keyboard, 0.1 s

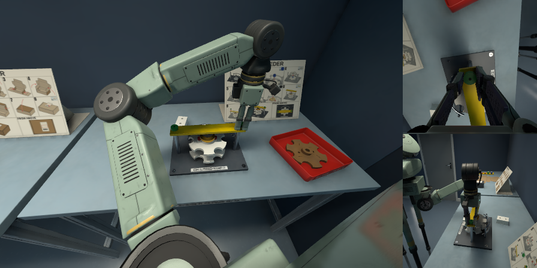R 141 300 377, 0 100 0, -8 0 -100, 24. Base. Head -25 43. Camera 461, 0 69 73, 100 0 0

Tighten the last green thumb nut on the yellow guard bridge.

> e12 x24
